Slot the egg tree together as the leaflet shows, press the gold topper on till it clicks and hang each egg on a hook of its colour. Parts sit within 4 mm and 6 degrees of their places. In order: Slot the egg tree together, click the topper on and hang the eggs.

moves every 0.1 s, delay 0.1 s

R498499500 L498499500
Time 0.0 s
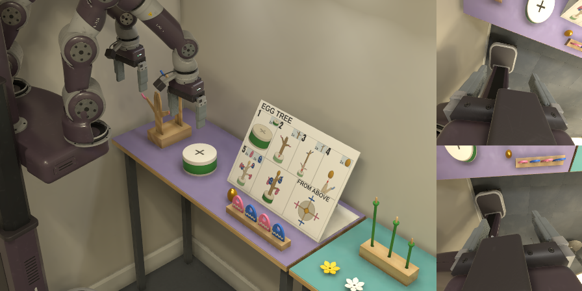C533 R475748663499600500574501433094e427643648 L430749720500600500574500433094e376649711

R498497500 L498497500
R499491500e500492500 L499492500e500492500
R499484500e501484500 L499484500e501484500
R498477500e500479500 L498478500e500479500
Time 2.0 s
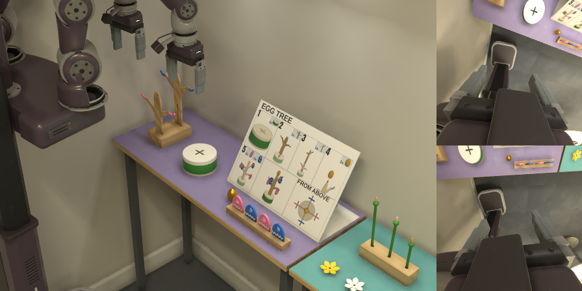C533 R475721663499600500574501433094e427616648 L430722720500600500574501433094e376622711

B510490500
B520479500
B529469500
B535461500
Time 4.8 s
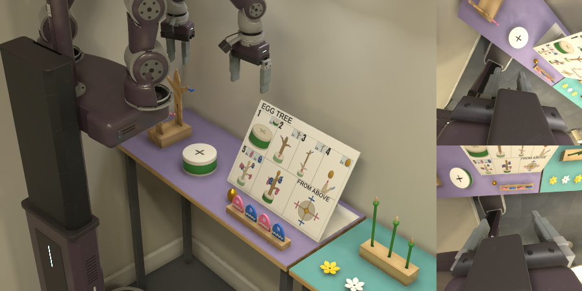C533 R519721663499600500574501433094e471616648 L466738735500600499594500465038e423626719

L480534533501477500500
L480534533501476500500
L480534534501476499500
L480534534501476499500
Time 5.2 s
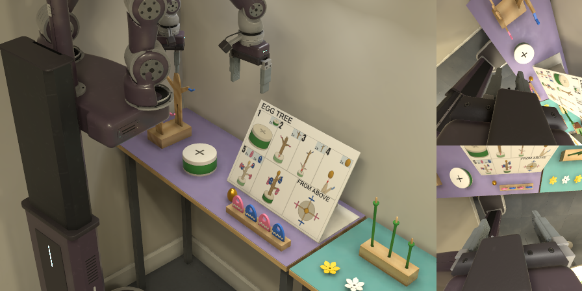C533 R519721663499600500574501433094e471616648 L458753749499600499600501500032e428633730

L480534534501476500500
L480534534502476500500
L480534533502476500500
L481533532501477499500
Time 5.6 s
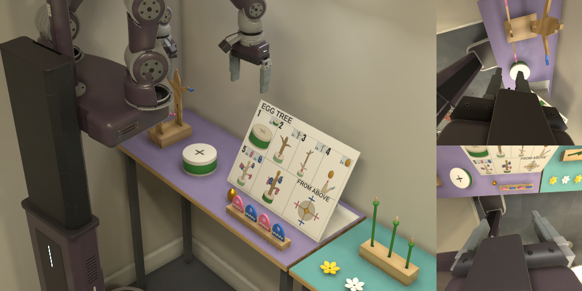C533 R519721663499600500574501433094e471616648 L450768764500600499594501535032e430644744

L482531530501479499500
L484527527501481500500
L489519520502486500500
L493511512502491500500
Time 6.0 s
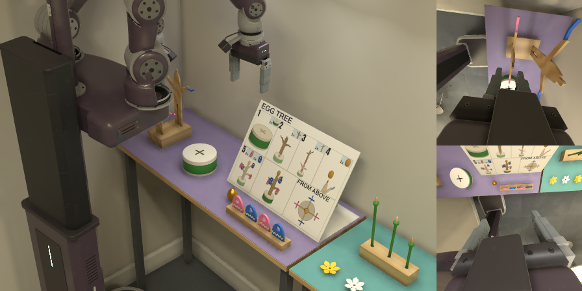C533 R519721663499600500574501433094e471616648 L443781776500600499579501561032e428656757

L496504505
hold
hold
hold
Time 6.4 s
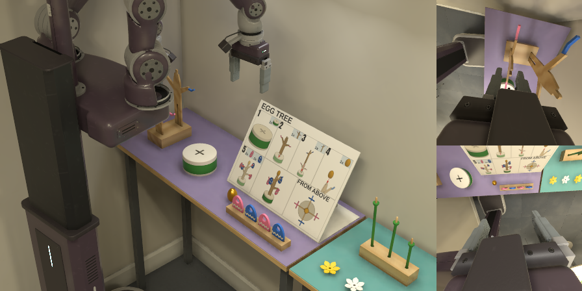C533 R519721663499600500574501433094e471616648 L442783778500600500576500565032e427659759

hold
hold
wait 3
L500504499
L502511500500500500495
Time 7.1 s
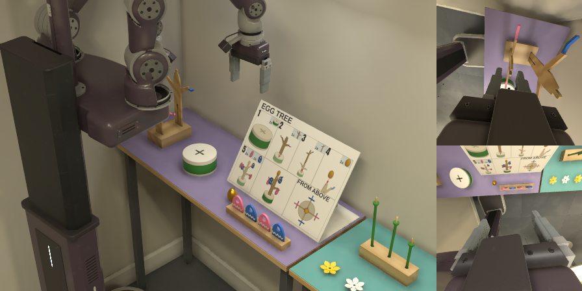C533 R519721663499600500574501433094e471616648 L442783778500600501576500565032e427659759

L502519500
L501524500500500500495
L500526500
L499526499
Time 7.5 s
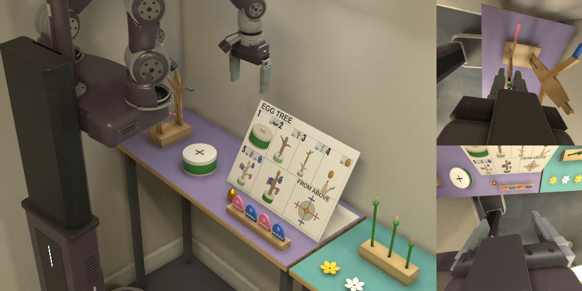C533 R519721663499600500574501433094e471616648 L443792778499600500576500565022e430666761

L498521499
L499514499
L499507499
L499502499500500499497
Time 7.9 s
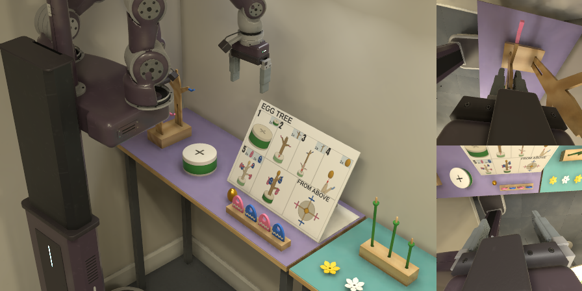C533 R519721663499600500574501433094e471616648 L443800778500600500576500565022e431675763

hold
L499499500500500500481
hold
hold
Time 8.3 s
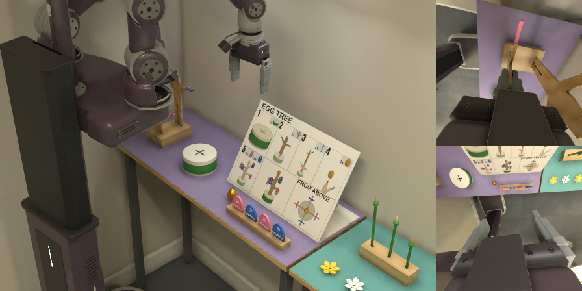C533 R519721663499600500574501433094e471616648 L443801778500600500576500565009e431676763

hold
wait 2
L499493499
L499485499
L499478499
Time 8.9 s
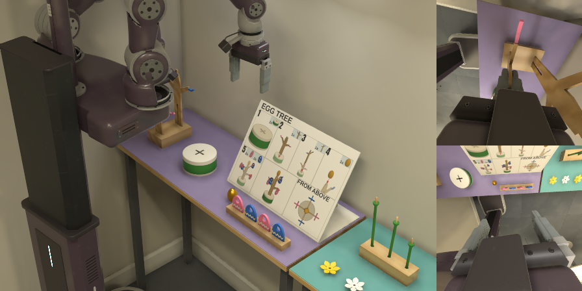C533 R519721663499600500574501433094e471616648 L443799778500600500576500565010e431675763

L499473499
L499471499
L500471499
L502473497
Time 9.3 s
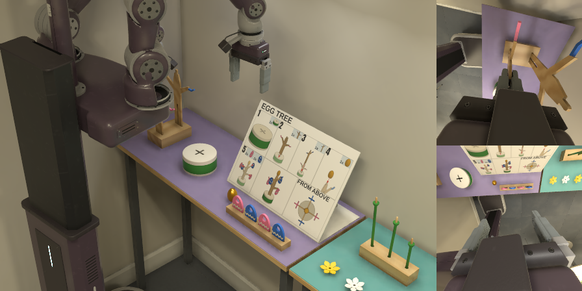C533 R519721663499600500574501433094e471616648 L443787778500600500576500565009e429665761

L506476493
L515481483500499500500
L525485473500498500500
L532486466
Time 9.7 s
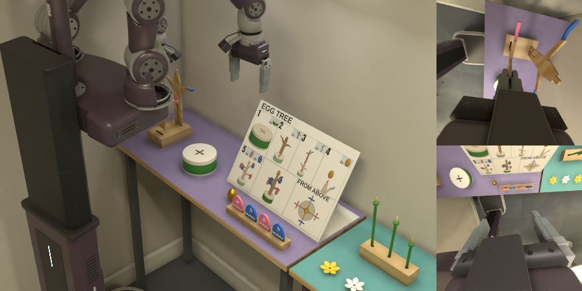C533 R519721663499600500574500433094e471616648 L447778773500600501575500566009e429656755

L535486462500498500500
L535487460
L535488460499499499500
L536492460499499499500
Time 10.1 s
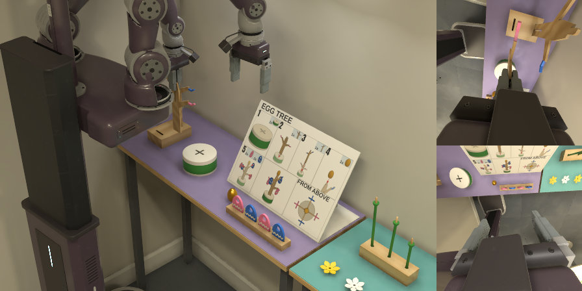C533 R519721663499600500574501433094e471616648 L463773757499600502574499567009e438652742

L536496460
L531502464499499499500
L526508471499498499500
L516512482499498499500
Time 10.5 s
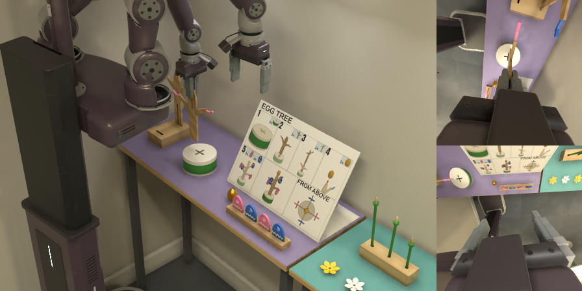C533 R519721663499600500574501433094e471616648 L477772741499600501573500569009e445653729

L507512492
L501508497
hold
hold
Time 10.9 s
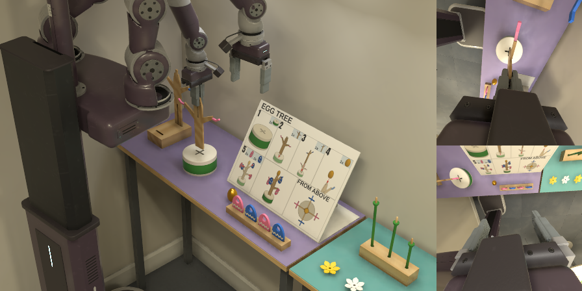C533 R519721663499600500574501433094e471616648 L481777738500600500572500570009e449658727

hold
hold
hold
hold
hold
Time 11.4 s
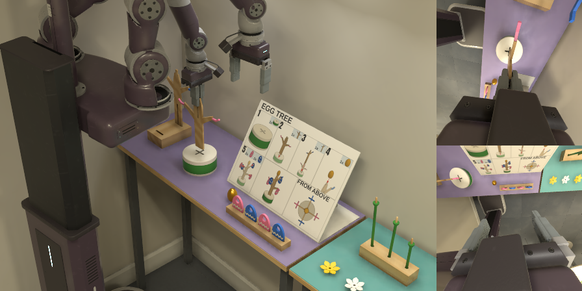C533 R519721663499600500574501433094e471616648 L481777738500600500572500570009e449658726

hold
L498499500
hold
L498499500
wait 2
L498502499500499500500
L497504498
L498506499
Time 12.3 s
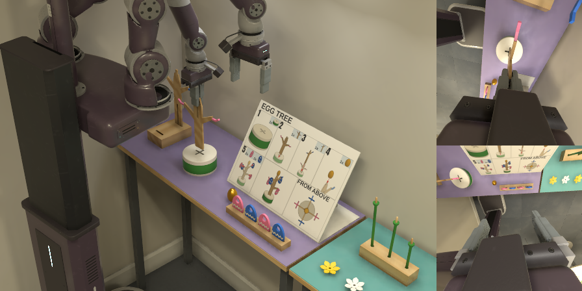C533 R519721663499600500574501433094e471616648 L480777738500600500571500570009e449658727

L498507500
hold
L499501500
hold
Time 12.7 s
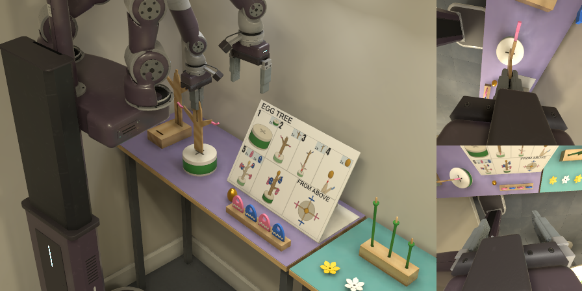C533 R519721663499600500574501433094e471616648 L480780737500600500571500570009e450660727

hold
hold
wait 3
L500501500
L500503499
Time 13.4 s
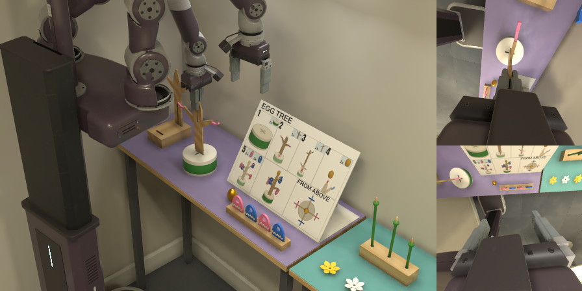C533 R519721663499600500574501433094e471616648 L480780737500600500571500570009e450660727

L499504499
L499504500
L498505500
L498505500
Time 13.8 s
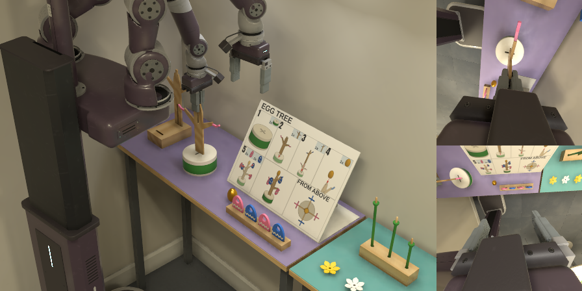C533 R519721663499600500574501433094e471616648 L481782737500600500571500570009e450662727

L498504500
L499504500
L499505500
L499505500
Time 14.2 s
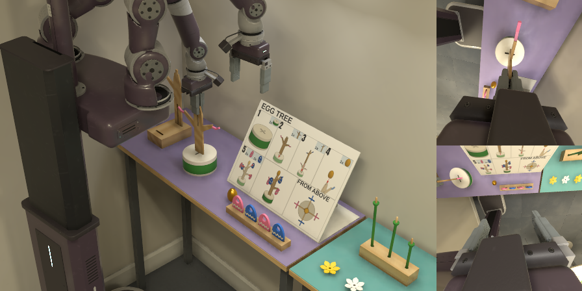C533 R519721663499600500574501433094e471616648 L481785737500600500571500570009e451664727

L499504500
L499504500
L498504500
L498505500
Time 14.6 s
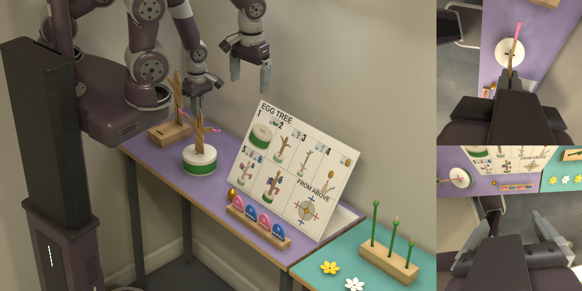C533 R519721663499600500574501433094e471616648 L481787737500600500571500570009e452666727

L499505500
L499504500
L499503500
L498502500
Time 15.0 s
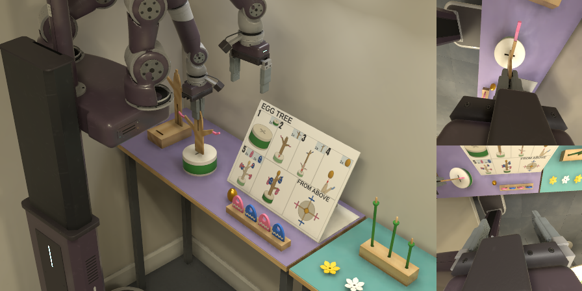C533 R519721663499600500574501433094e471616648 L481789737500600500571500570009e452668727

L498501500
hold
hold
L498499500500500500521
hold
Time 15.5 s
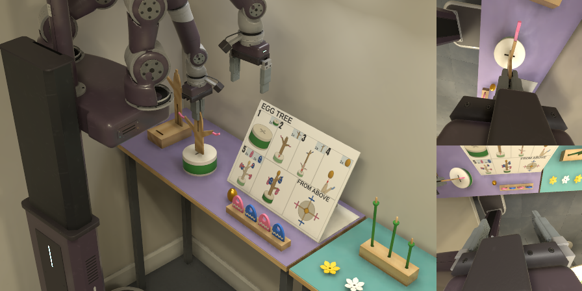C533 R519721663499600500574501433094e471616648 L481790737500600500571500570009e453669727

hold
hold
hold
hold
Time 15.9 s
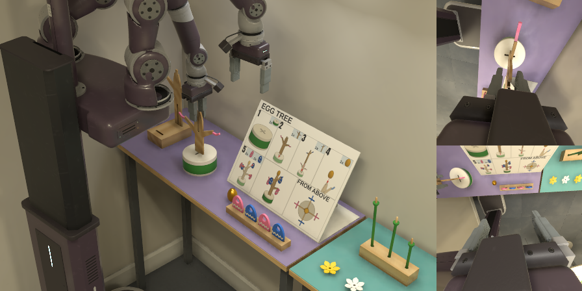C533 R519721663499600500574501433094e471616648 L480790737500600500571500570030e453669727

hold
L499494499
L499487499
L499476500
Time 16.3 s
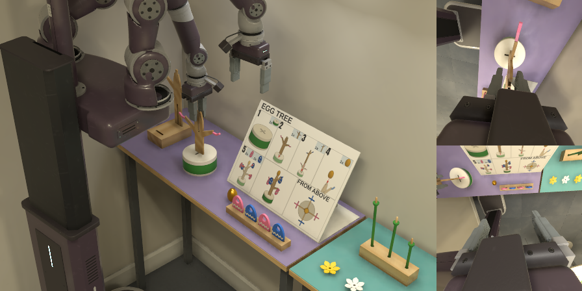C533 R519721663499600500574501433094e471616648 L481789737500600500571500570030e452668727

L498467502
L496466508500501500500
L493471516
L490477529499501500500
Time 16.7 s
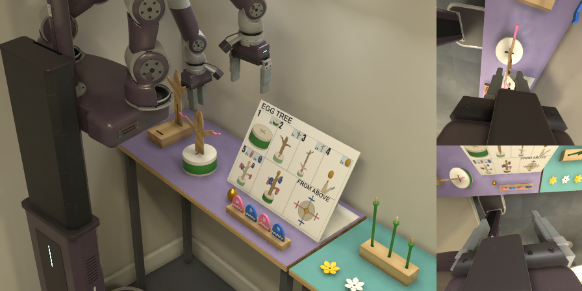C533 R519721663499600500574501433094e471616648 L480777739500600501571499570030e448658727

L486482540499501500503
L484486546500502500500
L484487548
L483489548501501501500
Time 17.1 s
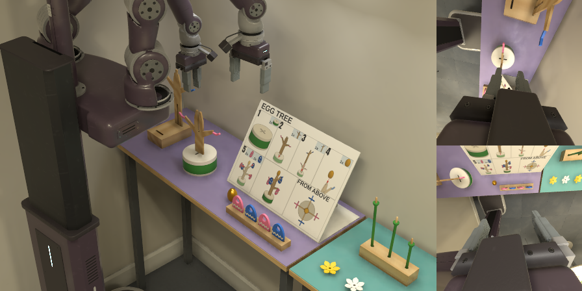C533 R519721663499600500574501433094e471616648 L475769754501600500573500568033e442652736

L483491548
L482495548501502501500
L481499548
L482503544501502500500
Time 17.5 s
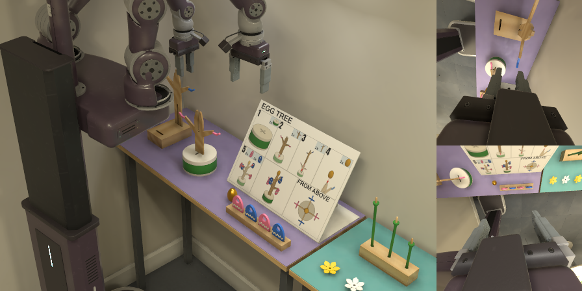C533 R519721663499600500574501433094e471616648 L468765775500600500574500567033e435653748

L484505537501502500500
L488504526
L492502515500501500500
L495501507
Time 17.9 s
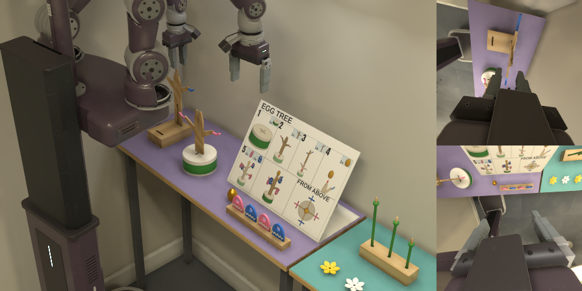C533 R519721663499600500574501433094e471616648 L462767791500600500576500565033e431657757

hold
hold
hold
hold
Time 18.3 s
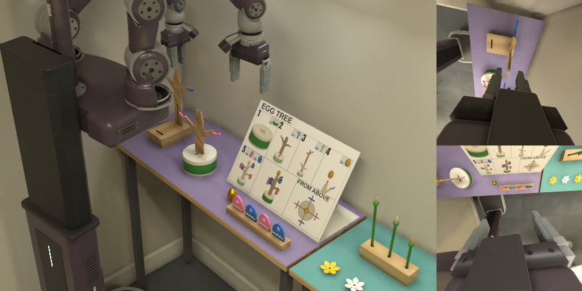C533 R519721663499600500574501433094e471616648 L461767792500600500576500565033e430658758

hold
L500499499
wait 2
L499500499
hold
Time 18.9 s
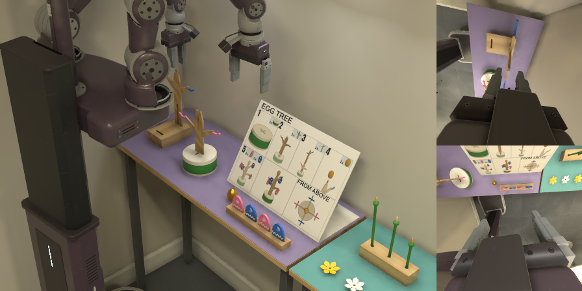C533 R519721663499600500574501433094e471616648 L461768792500600500576500565033e430658758

L499500499
L498504500
L498511500500500500495
L498519500
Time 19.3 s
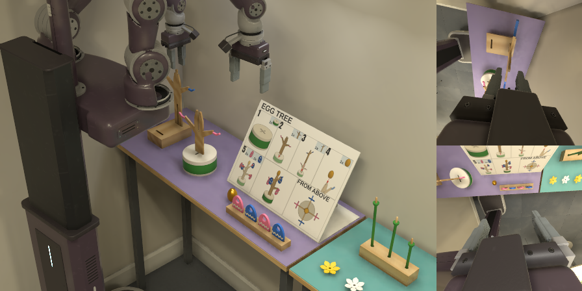C533 R519721663499600500574501433094e471616648 L461769792500600500576500565033e430658758

L498524500500500499495
L499526500
L499525500501500500497
L499520500
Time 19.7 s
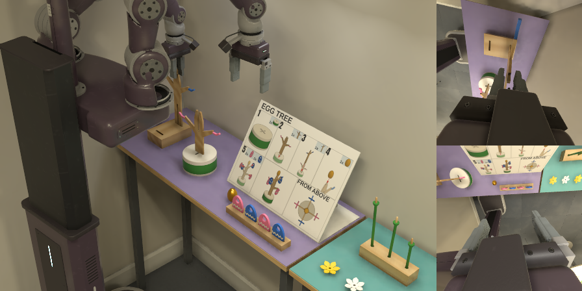C533 R519721663499600500574501433094e471616648 L461780792500600499576500565020e432666760

L499514499
L499507499
hold
hold
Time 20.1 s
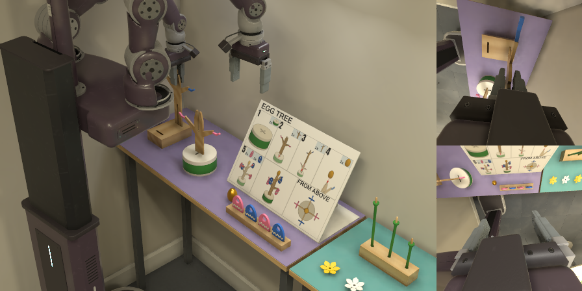C533 R519721663499600500574501433094e471616648 L461786792500600500576500565020e433672761

L499498500500500500480
hold
hold
hold
hold
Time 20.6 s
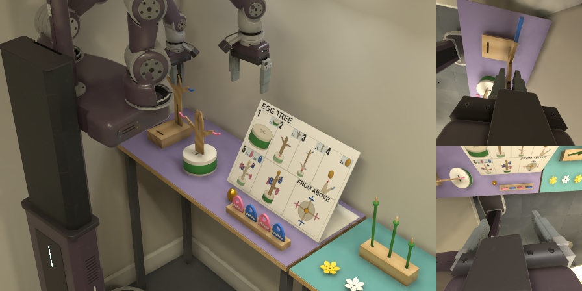C533 R519721663499600500574501433094e471616648 L461785793500600500576500565020e433671761

hold
hold
hold
L499494499
L499487499
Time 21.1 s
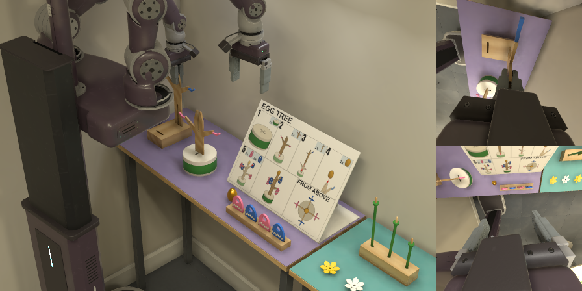C533 R519721663499600500574501433094e471616648 L461785793500600500576500565010e433671761

L499479499
L499473499
L499471499
L499471499
